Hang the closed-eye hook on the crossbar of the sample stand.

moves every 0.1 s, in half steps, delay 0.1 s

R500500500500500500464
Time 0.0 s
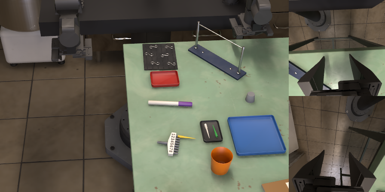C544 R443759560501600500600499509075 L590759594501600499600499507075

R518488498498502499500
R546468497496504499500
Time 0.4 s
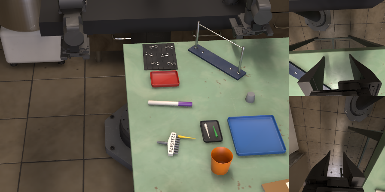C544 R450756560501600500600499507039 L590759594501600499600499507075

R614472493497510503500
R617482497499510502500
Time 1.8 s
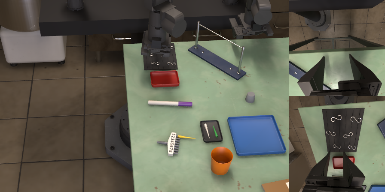C544 R511754558500600495600500491039 L590759594501600499600499507075

hold
R497512501503504499500
R497518503504506495500
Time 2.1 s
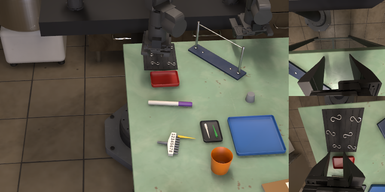C544 R511754558500600495600499490039 L590759594501600499600499507075

R499526508505506493500
R498520506503504493500
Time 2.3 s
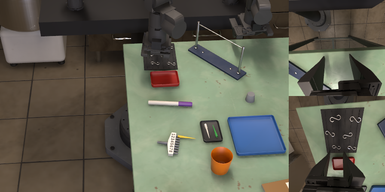C544 R511757559501600497599498489039 L590759594501600499600499507075

R498508499500504494500
R500498496
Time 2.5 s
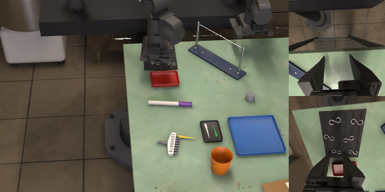C544 R510761560502600500599498488039 L590759594501600499600499507075

R502496494
R501496496
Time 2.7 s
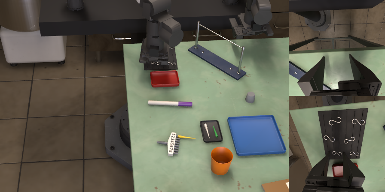C544 R511762560503600499599497487039 L590759594501600499600499507075

hold
hold
hold
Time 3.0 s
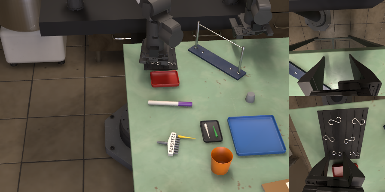C544 R510762560503600499599497487039 L590759594501600499600499507075

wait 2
R501494498497502497497
hold
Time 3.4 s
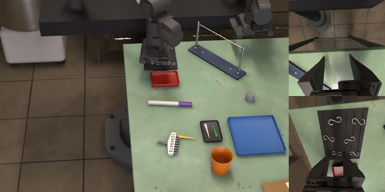C544 R511762560503600499599496487036 L590759594501600499600499507075

R499496497498502499497
hold
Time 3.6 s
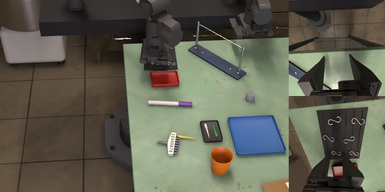C544 R511762560503600498599496487033 L590759594501600499600499507075

R499494497499502497497
hold
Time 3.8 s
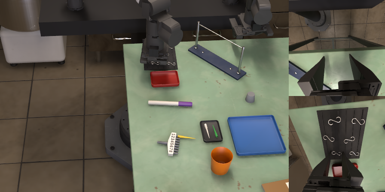C544 R511762560504600498599496487030 L590759594501600499600499507075

R501494498498500499497
hold
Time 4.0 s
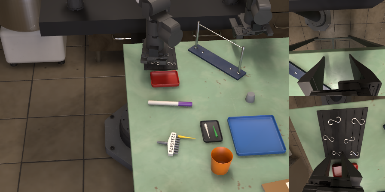C544 R511762560504600498599496487029 L590759594501600499600499507075

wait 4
R510478502501500498500
R520458504500502494500
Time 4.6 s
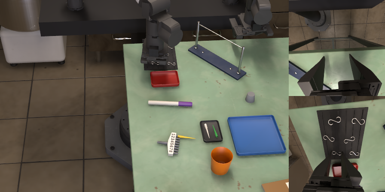C544 R511761560504600499599496487029 L590759594501600499600499507075

R530442495496508473500
R538436491489514453500
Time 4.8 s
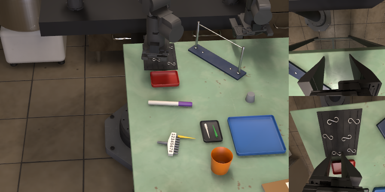C544 R513756559510599498598490485029 L590759594501600499600499507075

R554430493485518438500
R565430493483518433500
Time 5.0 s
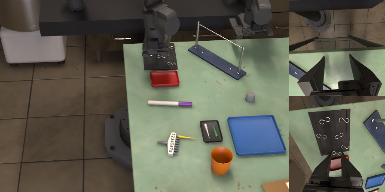C544 R518750559529595492593470480029 L590759595501600499600499507075

R574440497484516431500
R578448503486516432500
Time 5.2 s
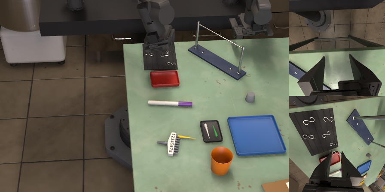C544 R526745558549586485583448478029 L590759594501600499600499507075

R579454501488516433500
R580458504488516433500
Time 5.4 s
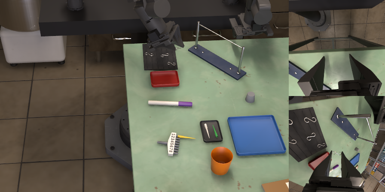C544 R534742558566572478568430476029 L590759594501600499600499507075

R579472507489516435500
R579482512490516438500
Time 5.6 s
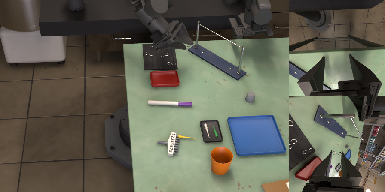C544 R541740557578555471550417475029 L590759594501600499600499507075

R577484517492512450500
R574488518494510461500
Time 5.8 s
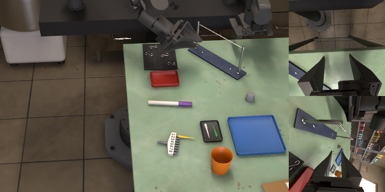C544 R549737559586538465532408476029 L590759594501600499600499507075

R564494519495506479500
R549502517499502491500
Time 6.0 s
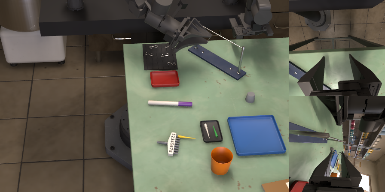C544 R555734560588529462522405478029 L590759594501600499600499507075

R532506511501500498500
hold
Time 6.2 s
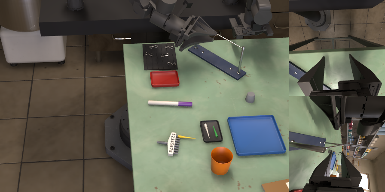C544 R558735561588529462521405478029 L590759594501600499600499507075

hold
hold
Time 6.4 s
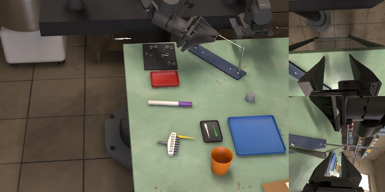C544 R559735562588529463522405478029 L590759594501600499600499507075

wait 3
R509486504
R512474509497500497500
R513472511
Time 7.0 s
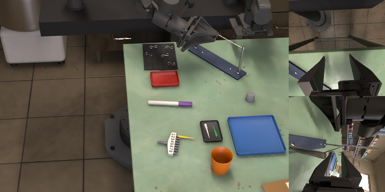C544 R559735562588529463522405478029 L590759594501600499600499507075

R512472509
R509472506
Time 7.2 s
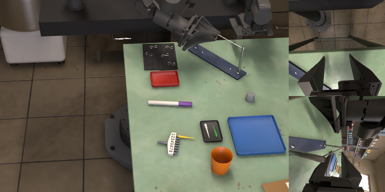C544 R560735564588529463522405478029 L590759594501600499600499507075

hold
R504472500
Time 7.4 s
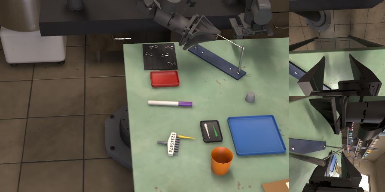C544 R560734564588529463522405478029 L590759594501600499600499507075

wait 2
R509486504499500497500
R512500507
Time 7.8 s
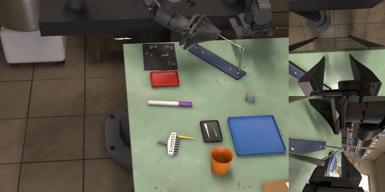C544 R560734564588529463522405478029 L590759594501600499600499507075

R509514510500500500500
R504526512504500501500
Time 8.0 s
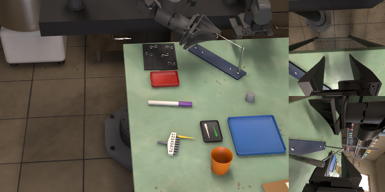C544 R561735564588529462522405478029 L590759594501600499600499507075

R503532514
R501534513
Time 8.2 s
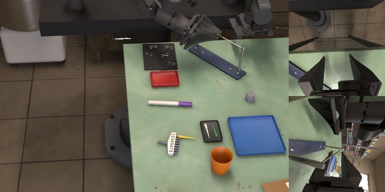C544 R561735565588529462522405478029 L590759594501600499600499507075

hold
R499522504503500503500
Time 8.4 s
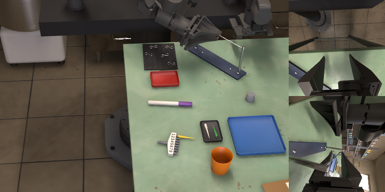C544 R561737566588529463522405477029 L590759594501600499600499507075

hold
hold
